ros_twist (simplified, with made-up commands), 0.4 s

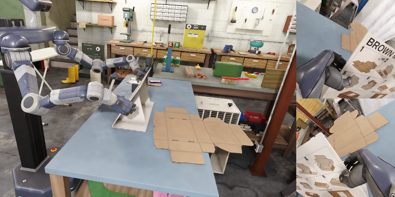R 673 -205 154, 3 91 -41, 91 -20 -37, 22, tips 15 29 124, 21 66 125, 4 65 125, -12 63 122, -28 66 109. L 677 178 152, 1 -91 -41, -91 -18 37, 23, tips 15 -26 124, 21 -65 125, 4 -63 125, -12 -63 122, -28 -66 109. Base. Camera 859 -1115 575, -9 92 -38, 99 13 7

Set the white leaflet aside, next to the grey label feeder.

right_twist: {linear: {x: 0.000, y: 0.000, z: 0.000}, angular: {x: 0.00, y: 0.00, z: 0.00}}
right_gripper: {position: 0.009}
right_thumb: {thumb_x: 0.000, thumb_y: 0.014, thumb_z: 0.000}
right_index: {index_x: 0.000, index_y: -0.012, index_z: 0.000}
right_middle: {middle_x: 0.000, middle_y: -0.012, middle_z: 0.000}
right_ring: {ring_x: 0.000, ring_y: -0.018, ring_z: 0.000}
right_little: {little_x: 0.000, little_y: -0.016, little_z: 0.000}
left_twist: {linear: {x: 0.000, y: -0.001, z: 0.000}, angular: {x: 0.00, y: 0.00, z: 0.00}}
left_gripper: {position: 0.011}
left_thumb: {thumb_x: -0.001, thumb_y: -0.013, thumb_z: 0.000}
left_index: {index_x: 0.000, index_y: 0.012, index_z: 0.000}
left_middle: {middle_x: 0.000, middle_y: 0.015, middle_z: 0.000}
left_ring: {ring_x: 0.000, ring_y: 0.016, ring_z: 0.000}
left_little: {little_x: 0.000, little_y: 0.016, little_z: 0.000}
cmd_vel: {linear: {x: 0.000, y: 0.000}, angular: {z: 0.000}}
